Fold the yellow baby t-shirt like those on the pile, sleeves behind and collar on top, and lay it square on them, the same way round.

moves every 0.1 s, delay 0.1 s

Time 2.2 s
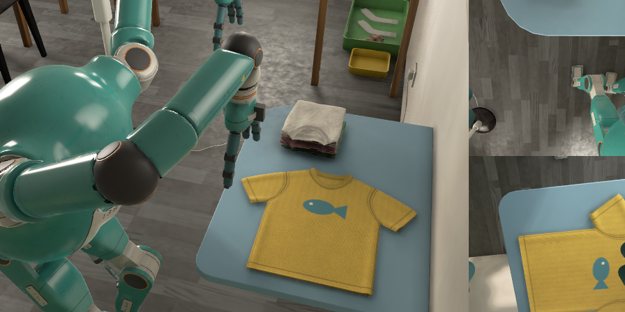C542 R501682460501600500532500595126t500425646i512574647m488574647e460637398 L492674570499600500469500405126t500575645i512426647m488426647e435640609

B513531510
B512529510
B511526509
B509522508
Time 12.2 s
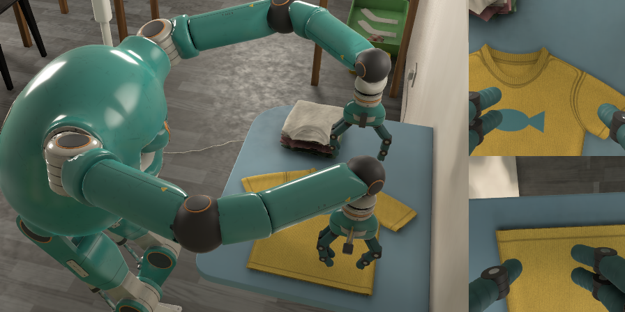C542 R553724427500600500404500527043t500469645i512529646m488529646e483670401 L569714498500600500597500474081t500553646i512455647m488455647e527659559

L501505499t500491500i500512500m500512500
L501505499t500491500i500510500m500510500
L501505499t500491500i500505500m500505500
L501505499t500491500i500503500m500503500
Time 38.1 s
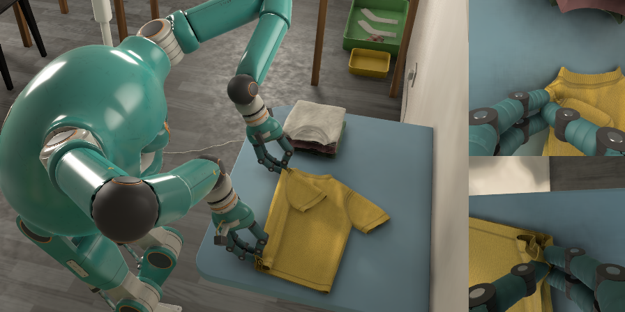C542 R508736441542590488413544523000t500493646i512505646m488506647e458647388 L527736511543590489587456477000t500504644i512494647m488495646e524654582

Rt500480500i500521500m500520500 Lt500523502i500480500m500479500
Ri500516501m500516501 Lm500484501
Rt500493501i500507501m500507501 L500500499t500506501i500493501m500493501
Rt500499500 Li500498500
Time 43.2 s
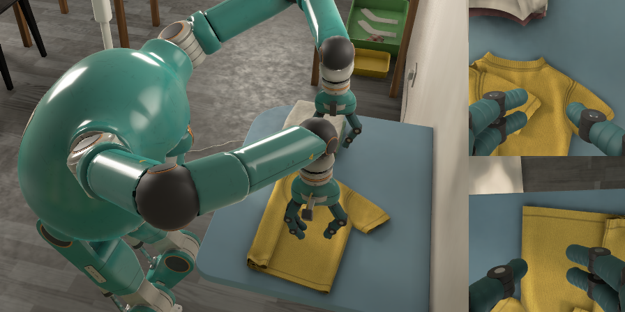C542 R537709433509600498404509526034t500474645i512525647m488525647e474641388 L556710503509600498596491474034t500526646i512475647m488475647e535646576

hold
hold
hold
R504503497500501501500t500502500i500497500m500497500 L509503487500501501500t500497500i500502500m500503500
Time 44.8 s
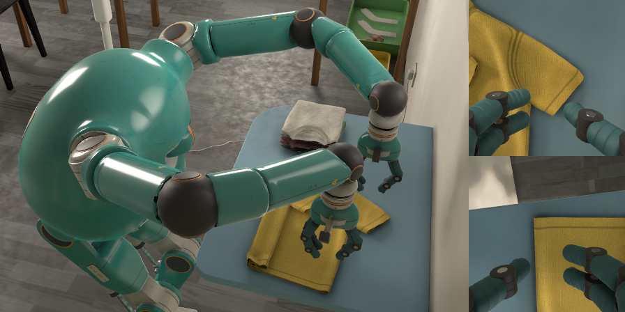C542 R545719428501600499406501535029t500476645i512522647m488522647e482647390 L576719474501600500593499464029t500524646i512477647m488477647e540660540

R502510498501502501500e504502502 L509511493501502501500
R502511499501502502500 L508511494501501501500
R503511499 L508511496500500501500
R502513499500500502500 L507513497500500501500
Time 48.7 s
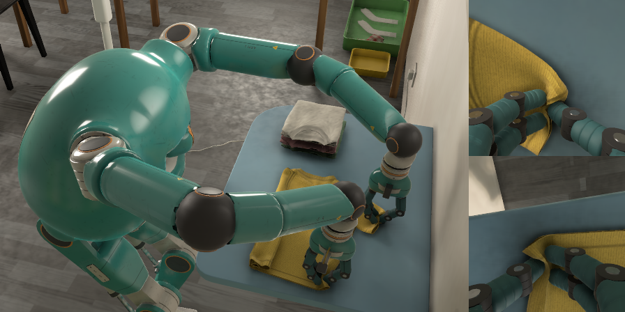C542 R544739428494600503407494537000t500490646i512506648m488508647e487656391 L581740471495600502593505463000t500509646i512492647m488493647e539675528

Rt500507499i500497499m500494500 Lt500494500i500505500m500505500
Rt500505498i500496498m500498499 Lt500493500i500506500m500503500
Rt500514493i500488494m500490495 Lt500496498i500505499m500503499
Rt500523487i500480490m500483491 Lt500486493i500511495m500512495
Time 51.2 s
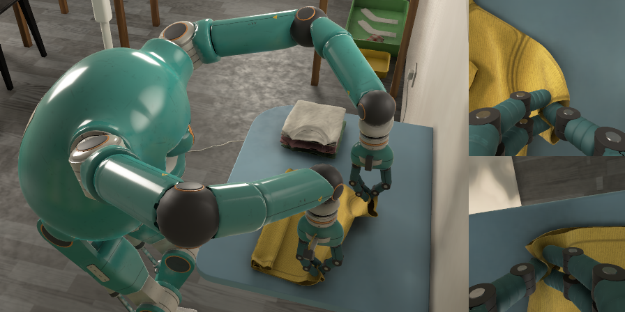C542 R540731429509600497408509537000t500492646i512504647m488504646e479649387 L572722475509600497592490463000t500505646i512496647m488498647e540656547

R494495502498500496500 L482487507498500497500
R494496502498500496500 L482489508499500497500
R494496503498500496500 L481491508499500496500
R493496503498500495500e493494499 L480493508498500496500
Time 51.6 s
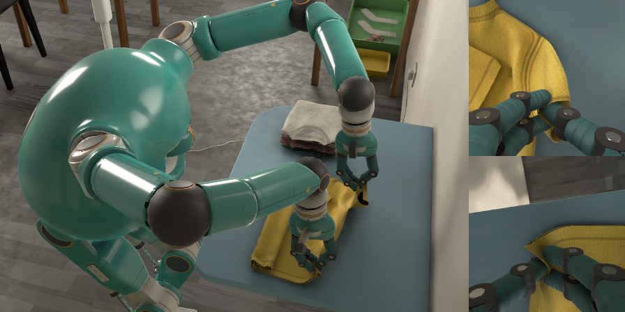C542 R538730430515599494408516537000t500492646i512504647m488504646e477648386 L565718478514599494592484464000t500505646i512496647m488499646e540652552

R493497503498500495500e493494499 L480494508498500496500
R493498503498500495500e493495498 L480495509498500496500
R493499503498500496500 L480497508498500496500m500518490
R493500503498500496500 L479500508499500496500
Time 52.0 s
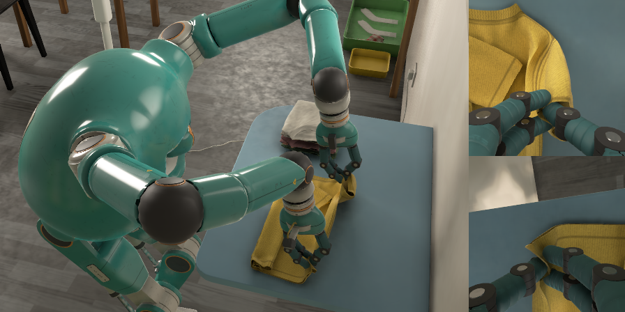C542 R536728431522597491410524536000t500492646i512504647m488504646e474645386 L557715481521597491591477464000t500505646i512495647m488500646e538647559

R493501503498500495500 L479502509499500496500
R493501502498500495500 L480503508498500496500
R493502502498500496500 L481505508498500497500e496493507
R493502503498500496500 L481507507499501497500
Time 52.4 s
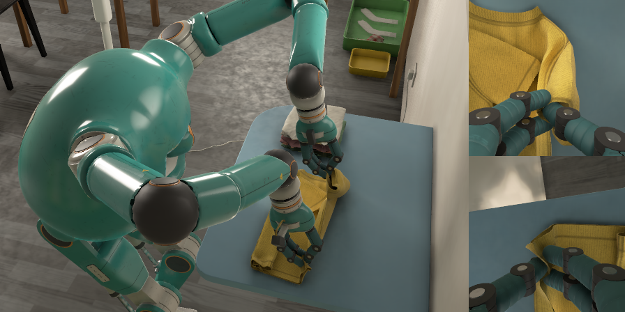C542 R533728432529595488412531535000t500492646i512504647m488503646e473645385 L548715484528595489589470465000t500505646i512495647m488500646e537645563

R494503503498499495500 L483508507499500496500
R495504502498499495500 L484510507498500496500
R495505502499500496500 L485511506498500497500
R495504502499500496500 L486512506499500497500
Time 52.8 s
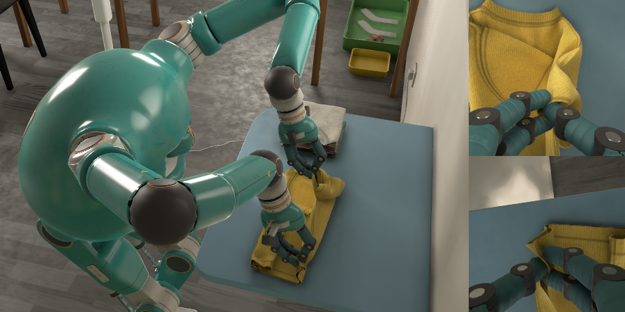C542 R530730433536592485414539534000t500492646i512504647m488503646e472645384 L540719488534593486586463466000t500505646i512495647m488500646e536643564

R495504502498500496500 L487512505499500496500
R495505501498500496500 L488512505498500496500
R496506501499500496500 L490513504498500497500
R497505501499500497500 L491513504499500497500
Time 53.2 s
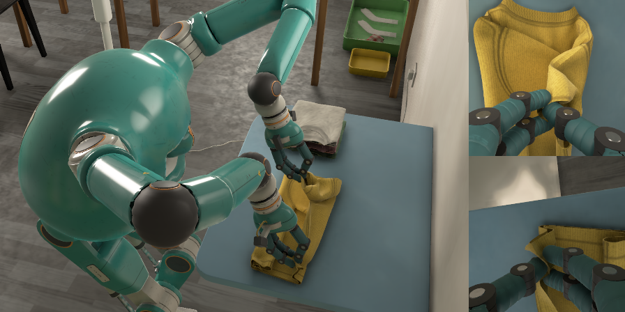C542 R528731434541590483417544533000t500492646i512505647m488503646e473646384 L535724489539591485584458467000t500505646i512495647m488500646e536644563

R498505501498500497500 L492512503499500497500
R498504502498500497500 L494512502499500497500e502503492
R498504501499500497500 L495511502499500497500
R498505501499500497500 L495510502
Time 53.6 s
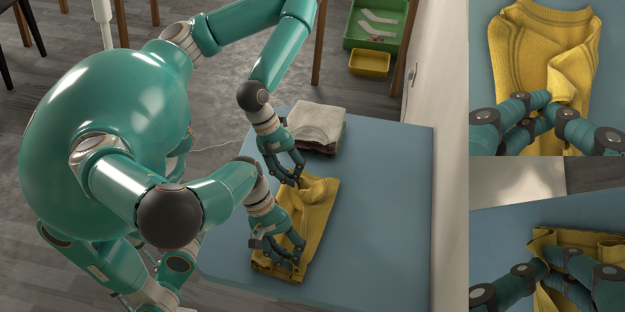C542 R527734434546587481419550532000t500492646i512505647m488503646e475648385 L532730491544588483582453467000t500505646i512495647m488500646e538646559

R498505500499500497500 L496510502499500498500
R499503500 L497508501499500498500
R499501500500500499500 L498505500
hold
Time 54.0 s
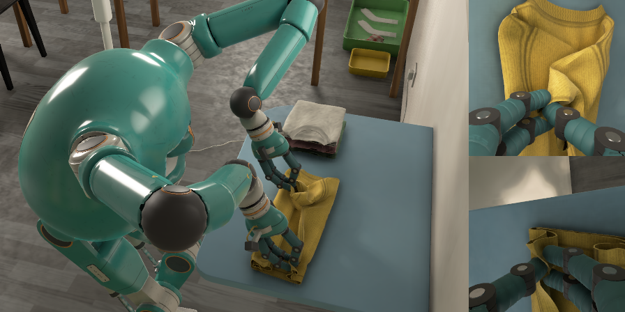C542 R527735434549585481421553531000t500492646i512505648m488503646e476649385 L530733491546587482581450468000t500505646i512495647m488500646e539649557

hold
hold
hold
hold
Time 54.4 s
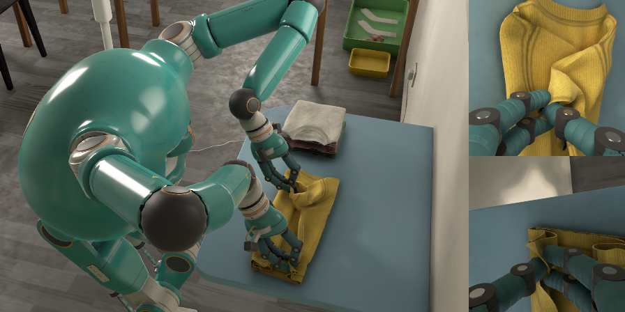C542 R527735434549585481421553531000t500492646i512505648m488503646e476649385 L530734491546587482581450468000t500505646i512495647m488500646e539649557

hold
hold
Rt500522487i500482490m500486492 Lt500480487i500516491m500512492
Rt500505495i500498496m500501498 Lt500497495i500501496m500497498
Rt500488499i500514499m500516500 Lt500514499i500485499m500480501
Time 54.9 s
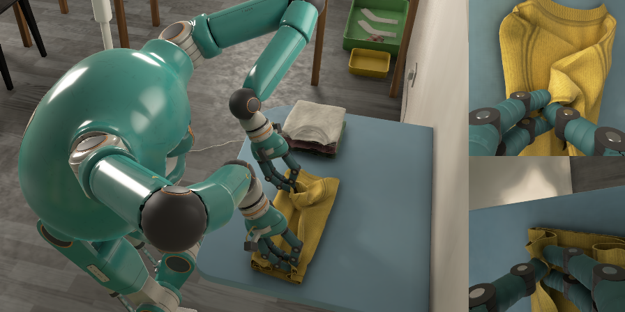C542 R527735434549585481421553531000t500492646i512505647m488504646e476649385 L530734491546587482581450468000t500505645i512495646m488500645e539649557

Rt500483500i500518500m500520501 Lt500518500i500481500m500481501
Rt500481501i500520501m500520502 Lt500522502i500480501m500476502
Rt500490501i500511501m500510501 Lt500512501i500490501m500487501
Rt500497500i500504500m500503500 Lt500504500i500497500m500494500
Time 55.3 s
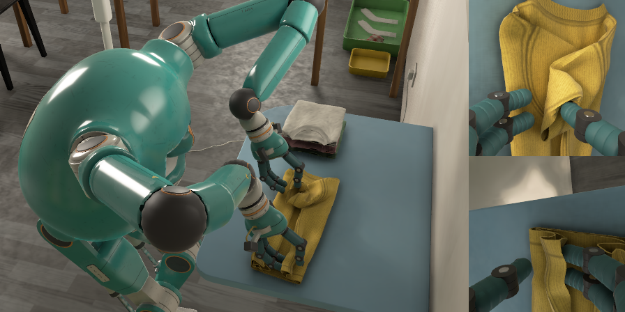C542 R527735434549585481421553531032t500475646i512524647m488524647e476649385 L530734491546587482581450468032t500526645i512475646m488476647e539649557

hold
L500499500m500501500
Lt500496499i500503499m500503499
Lt500494499i500505499m500505499
L500499501
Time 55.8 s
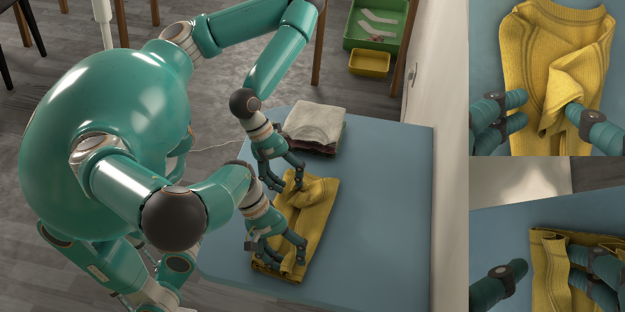C542 R527735434549585481421553531033t500474646i512524647m488524647e476649385 L530733491546587482581450468031t500525645i512476646m488476646e539649557

R500499500 Lt500503501i500498501m500498501
L500499500t500504501i500497501
R500499500 Lt500504501
R500499500e501496504 L500499500
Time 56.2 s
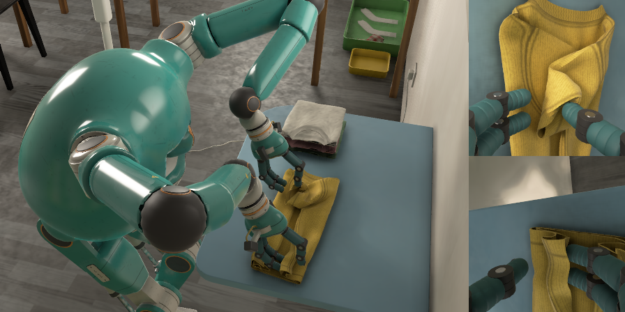C542 R527735434549585481421553531033t500475646i512524647m488524647e475649385 L530733491546587482581450468030t500524645i512477646m488477647e538649558

R500499500500500501500e500495502 L500499500500500501500
R499498501501500503500 L498498501501500502500
R497498501502500505500 L496498501502500504500
R495498502502500505500 L494498502502500504500
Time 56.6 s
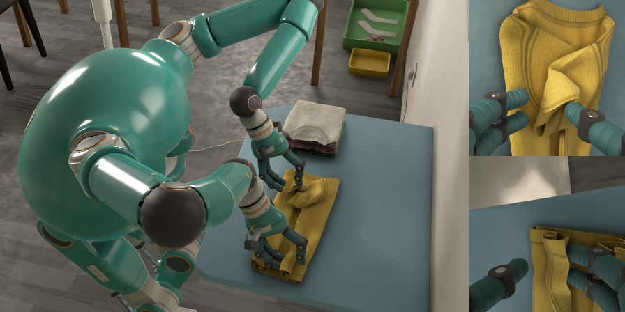C542 R526734435547587481419550532033t500475646i512524647m488524647e475647385 L530732492544588483582452468031t500525645i512476646m488476647e538648559

R494498503502500505500 L493499503502500504500
R493498503502500505500 L492499504502501505500
R493497503502500505500 L493498503501500505500
R494497503502500505500 L494497503501500504500
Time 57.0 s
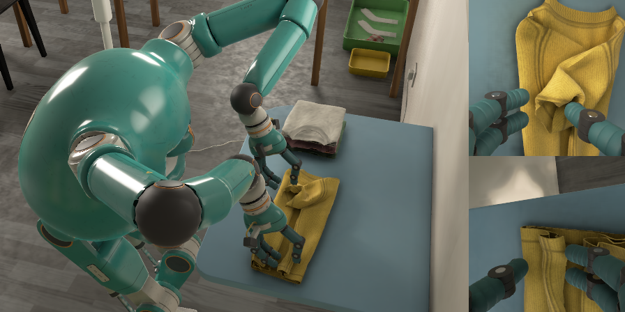C542 R523734436540590484416543533033t500475646i512524647m488524647e473646385 L526732493538591485585459466031t500525645i512476646m488476647e538647560

R495496502502500505500 L495495502502500505500e497494504
R496494501503500507500 L497493501503500506500e496492504
R497490501503500508500 L498489501503500507500
R498486501503500508500 L498486501503500507500
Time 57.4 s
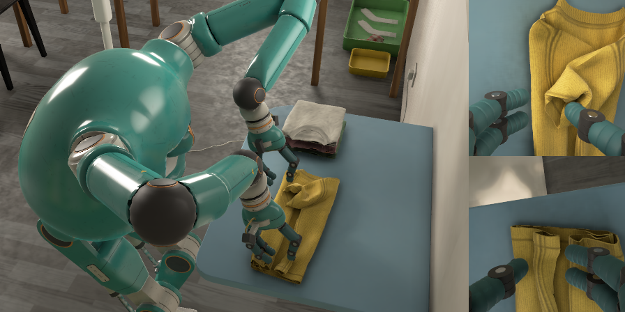C542 R521732437533594487413535534033t500475646i512524647m488524647e471645384 L524730494532594487587466465031t500525645i512476646m488476647e537645561

R498485501503500508500 L498484501503500507500
R499485501503500508500 L499484500503500507500
R500485499503501507500 L501483501503500507500
R501485499502501506500 L504484502503500506500
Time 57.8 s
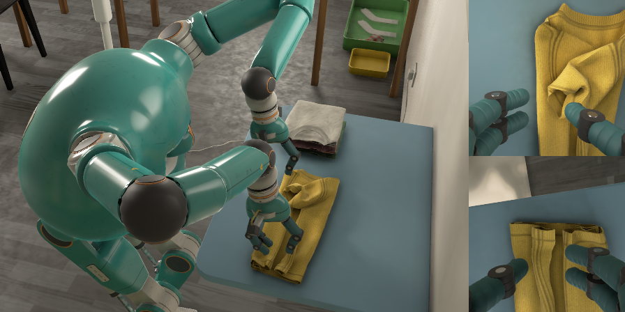C542 R520725437520598492409522536033t500475646i512524647m488524647e468642384 L523722494520598492591478464031t500525645i512476646m488476647e535642566

R501486498502500505500 L506484504502500505500
R500486497502499505500e495496500 L508484507502500504500
R501486495502500505500e494495500 L510483509502500504500
R502486494502500505500 L513482510502500505500
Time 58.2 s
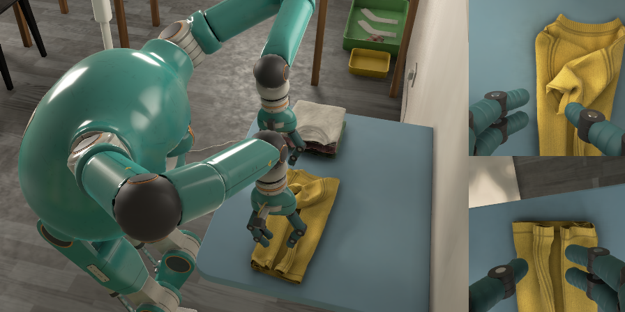C542 R520720436513599495408514536033t500475646i512524647m488524647e467641384 L525716496513599494592485463031t500525645i512476646m488476647e534642569

R502486493502500505500 L516482511502500505500
R502485492502500504500 L517482512503500504500
R502489494501500503500 L513487510502500503500
L506494504
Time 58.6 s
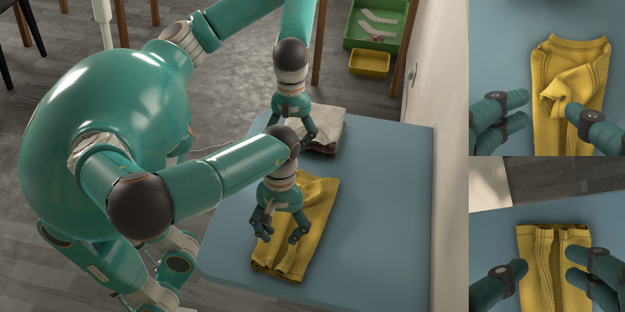C542 R520712433506600498407506537033t500475646i512524647m488524647e464641383 L532708502506600498593494463031t500525645i512476646m488476647e533642577

R500499500
R500500500
Lt500499500i500501500m500501500
R497498496 L504503497501499501500t500495500i500505500m500505500e500497495
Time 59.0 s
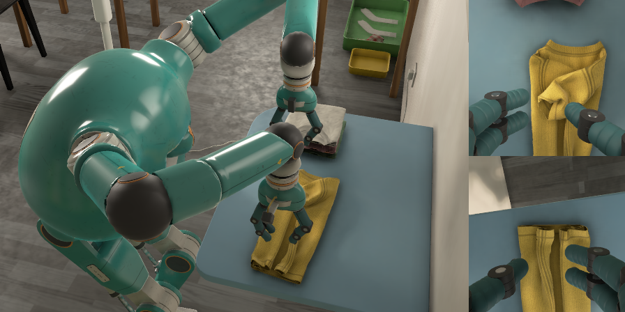C542 R520712433505600498407505536033t500475646i512524647m488524647e465641383 L533707502505600498593495463031t500525645i512476646m488476647e533642577

R491494489500501501500 L510506491501497501500e503500489
R486491484501501502500e482510487 L513508487501496502500t500495500i500505500m500505500
R484491482e480514485 L514510487501496502500t500495500i500505500m500505500
R484491482e479512487 L513511488500496502500t500498500i500502500m500502500
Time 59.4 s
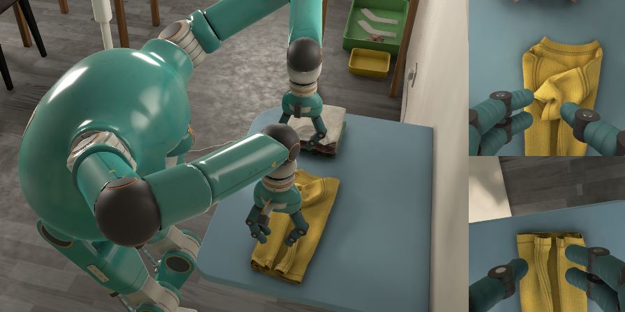C542 R517710429504600498407504537033t500475646i512524647m488524647e460642380 L536709499503600499594497466022t500520645i512481646m488481647e534643573

R484491483500500501500 L512511489500496502500t500494498i500504498m500505498
R483492484 L511512490500496502500t500499500i500501500m500501500
R482492483500500502500 L511512490501497502500t500495498i500504499m500504499
R481493483 L509512491501497502500t500491497i500507498m500507498
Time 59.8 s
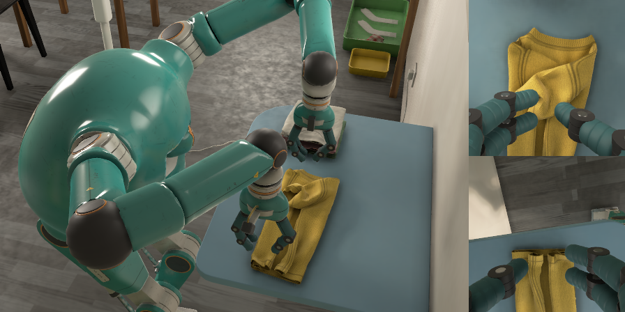C542 R509705421503600499407503537033t500475646i512524647m488524647e448648374 L542714494499600500596501472013t500515645i512485646m488485646e537647566

R481493483501500501500 L508513492500496502500t500502501i500499501m500499501
R480494483501500501500 L507513493500496502500t500499500i500501500m500501500
R480494483500500502500 L506514494501496502500t500505503i500497502m500497502
R479494483 L505515495501497502500
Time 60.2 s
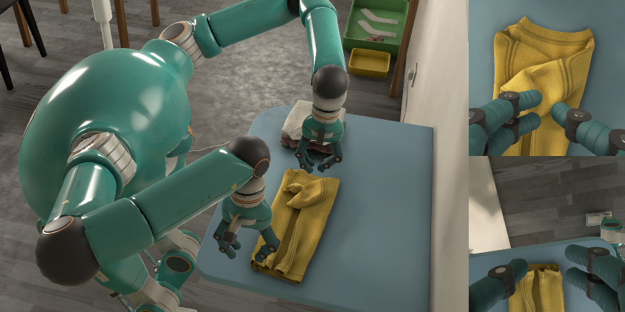C542 R500703413501600500407501537033t500475646i512524647m488524647e437652371 L545720490496600501597505477008t500513644i512487646m488487646e539651562

R477495483500502501500 L505516496500498502500t500503501
R475495482 L504518496500498502500t500501500
R473495482500502500500 L504519496500498502500
R474496483500503500500 L503518497500499502500
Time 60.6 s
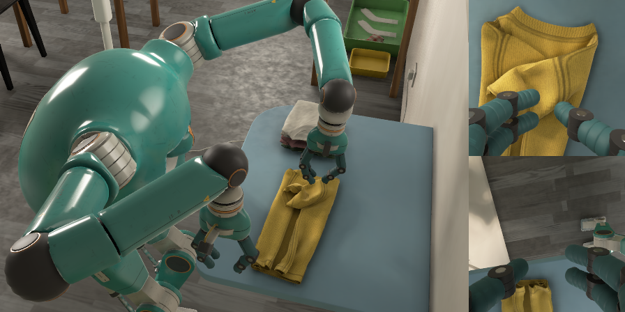C542 R490700405500600500408500539033t500475646i512524647m488524647e425659369 L547727489492600502598508481013t500515645i512486647m488485647e541656559

R477497484e474513501 L502516499501499502500
R481498486500502501500e477506503 L501514500
R484500488 L500511500
R486500489 L500509499
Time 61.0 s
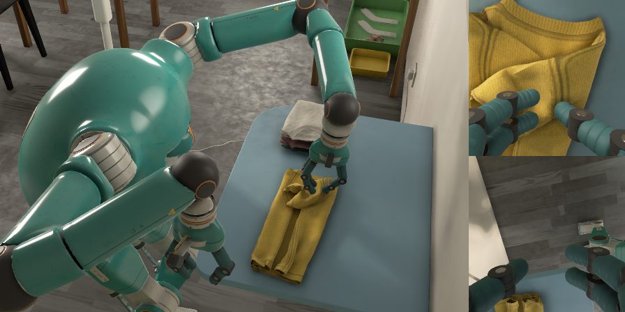C542 R481699398500600500410500543033t500475646i512524647m488524647e414664370 L548734488490599502598510482013t500515645i512486647m488485647e542659557

R488500490 L500508499
R490500491 L500507500
R493500493 L500505501
R496500495 L500503500
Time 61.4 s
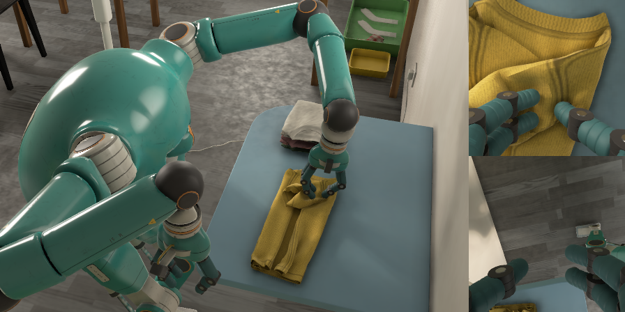C542 R476699395500600500409500543033t500475646i512524647m488524647e410666371 L548737488490599502598510482013t500515645i512486647m488485647e542660557

R498500498
L500501500
R500500500
hold
hold
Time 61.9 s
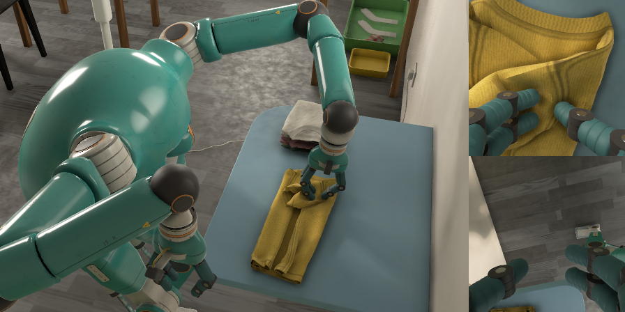C542 R475699393500600500410499543033t500475646i512524647m488524647e409667371 L548738488490599502598510482013t500515645i512486647m488485647e543661557

L499501500500500501500t500506500i500495500m500495500
L498502500t500514500i500486500m500486500
L497501501t500523500i500479500m500479500
L497500501t500532499i500475500m500475500
L497500501t500532498i500479500m500479500
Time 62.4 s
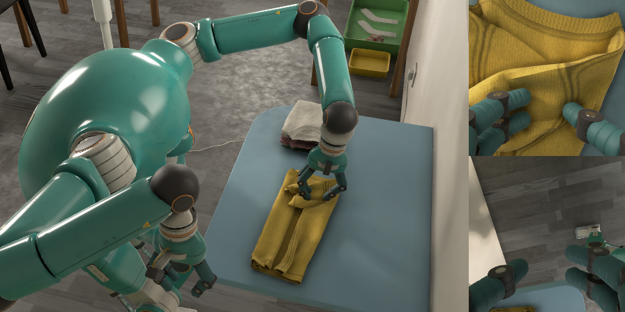C542 R475699393499600500410499543033t500475646i512524647m488524647e409666371 L547738488489599502598511482043t500531645i512470647m488470647e543661557

L497501500t500526497m500486499
L497501500t500517497
L497500501
L497500501t500503500
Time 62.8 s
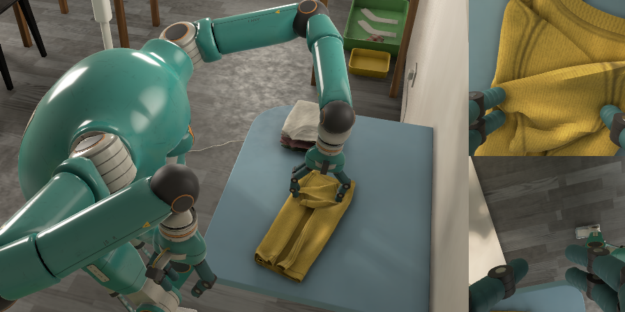C542 R475699393499600500410499543033t500475646i512524647m488524647e409667371 L546738488489599502598511482087t500559643i512455647m488454647e543661557

L497500501t500498501
L497500500t500494502
L497500500t500489502i500501499m500503500
L496500501t500485502i500504499m500505500e499496499
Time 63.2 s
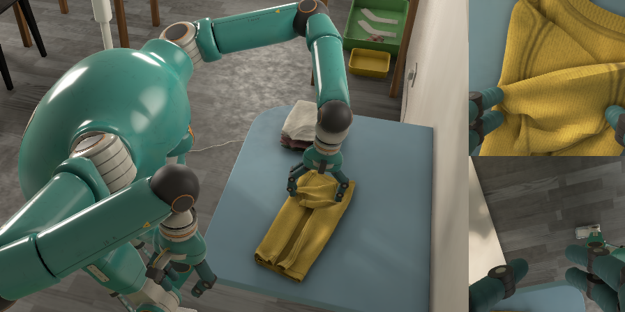C542 R475699393499600500410499543033t500475646i512524647m488524647e409667371 L545738489489599502598511482089t500560643i512454647m488453646e543660558

L496500501t500483501i500507499m500508500
L497500501t500487501i500507500m500507500
L497500501t500493500i500504500m500504500
L497499500i500502500m500502500
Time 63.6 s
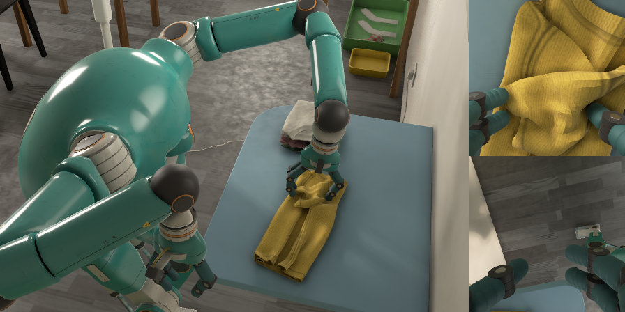C542 R475699393499600500410499543033t500475646i512524647m488524647e409666371 L543738489489599502598511482066t500543645i512459646m488460646e542659558

L497500500t500497500i500504500m500504500
L497500500
L497500501
L497500501
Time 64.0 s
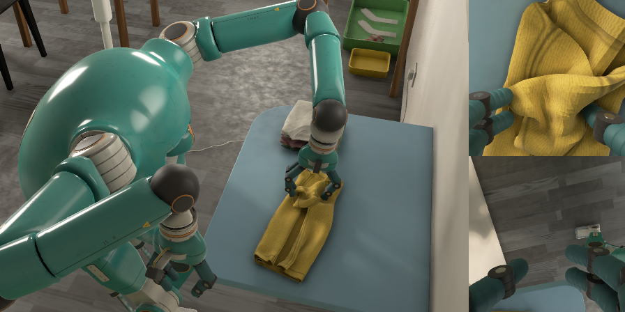C542 R475699393499600500410499543033t500475646i512524647m488524647e409666371 L542738489489599502598511482059t500540645i512463646m488463646e542659558

L496500501m500501500
L496499501
L497499500
L499500500
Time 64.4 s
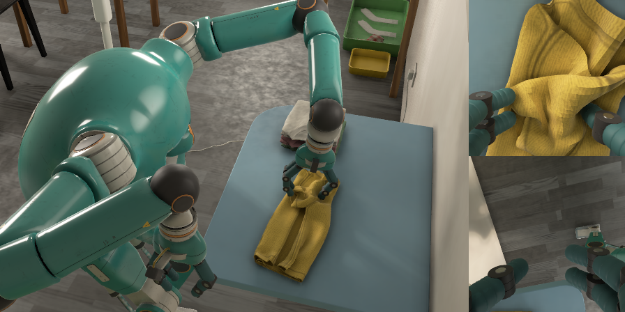C542 R475699393500600500410499543033t500475646i512524647m488524647e409666371 L540737489489599502598511482058t500539645i512464646m488465646e542658559

hold
hold
L500501500499500499500
L499502500499500497500
L499502500499500496500
